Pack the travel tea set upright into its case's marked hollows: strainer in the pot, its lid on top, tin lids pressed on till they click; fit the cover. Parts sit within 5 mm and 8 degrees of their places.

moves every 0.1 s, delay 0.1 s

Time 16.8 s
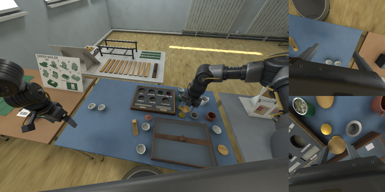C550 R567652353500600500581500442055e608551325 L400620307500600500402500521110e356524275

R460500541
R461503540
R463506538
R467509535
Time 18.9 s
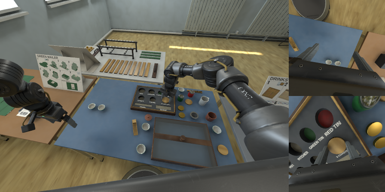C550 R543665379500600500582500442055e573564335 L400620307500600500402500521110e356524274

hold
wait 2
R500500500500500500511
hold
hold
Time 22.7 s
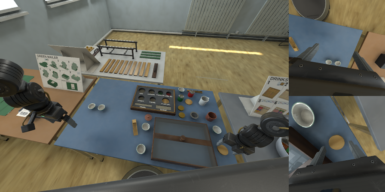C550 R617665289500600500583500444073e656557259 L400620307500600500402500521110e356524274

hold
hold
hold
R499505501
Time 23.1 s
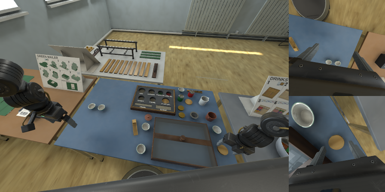C550 R617665289500600500583500444073e656557259 L400620307500600500402500521110e356524274

R499510501
R499514501
R500514500500499500500
R500512500
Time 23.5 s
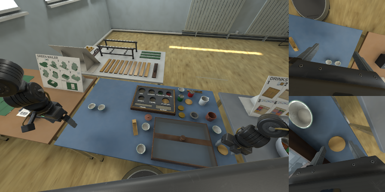C550 R617670289500600500583500444073e655558263 L400620307500600500402500521110e356524274

R500508500
hold
hold
hold
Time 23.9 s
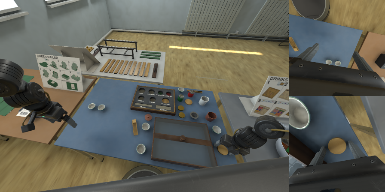C550 R617672289500600500583500444073e655559265 L400620307500600500402500521110e356524274

R500500500500500500479
hold
hold
hold
hold
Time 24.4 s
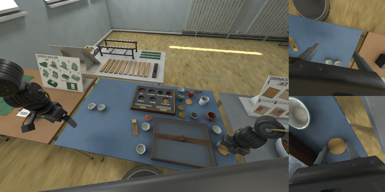C550 R617672289500600500583500444056e655559265 L400620307500600500402500521110e356524274

hold
R500500500500500500496
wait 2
R500492500
R499483501
R494473506
R488468514
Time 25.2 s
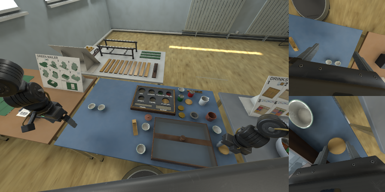C550 R616666290500600500583500444056e656558262 L400620307500600500402500521110e356524275

R478469527
R469473538
R462479545499500500500
R461483547
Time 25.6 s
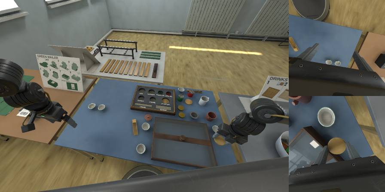C550 R606655303500600500583500444056e651556276 L400620307500600500402500521110e356524275

R460487548
R460489547
R460491547
R460493548e462492550
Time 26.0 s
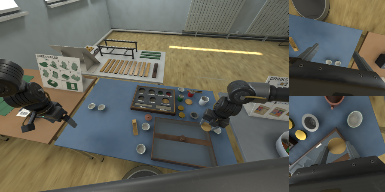C550 R590651322500600500583500444056e639555299 L400620307500600500402500521110e356524275

R460495548
R460496548
R460497548
R460498548
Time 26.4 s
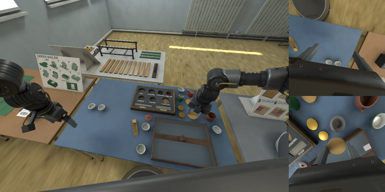C550 R575649340500600499583500444056e623553316 L400621307500600500402500521110e356524275

R460499548501501500500
R460501547
R460503547e448501527
R460506547
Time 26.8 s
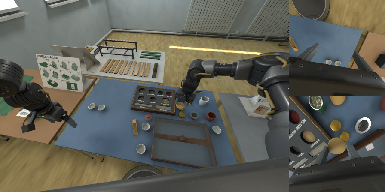C550 R559650359500600499582500443056e603554328 L400621307500600500402500521110e356524275

R462509547
R464513543
R472518534
R481522523
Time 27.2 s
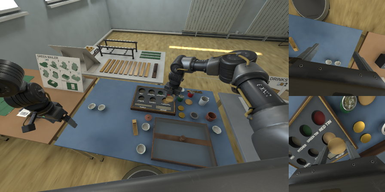C550 R545655376500600499583500444056e581559335 L400621307500600500402500521110e356524275

R492520512
R498516504
R501509500
R501504499
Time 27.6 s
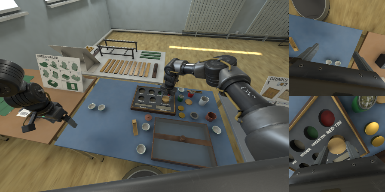C550 R542661379500600500583500444056e575564335 L400621307500600500402500521110e356524275

hold
hold
hold
hold
hold
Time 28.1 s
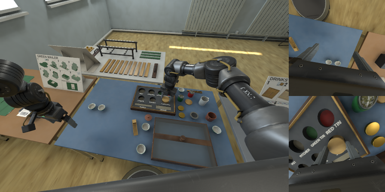C550 R542661379500600500583500444056e575564335 L400621307500600500402500521110e356524275

R501503500
R501506500
R501509500
R500509501
R500508500
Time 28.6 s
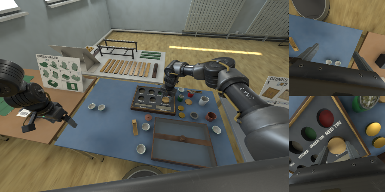C550 R543664379500600500583500444056e574566335 L400621307500600500402500521110e356524275

R500505499
hold
hold
R500500500
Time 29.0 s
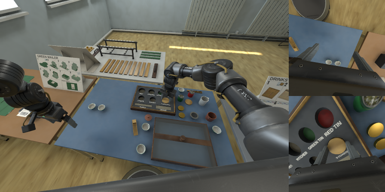C550 R543666379500600500583500444056e574567335 L400621307500600500402500521110e356524275

hold
hold
R500500500499500500510
hold
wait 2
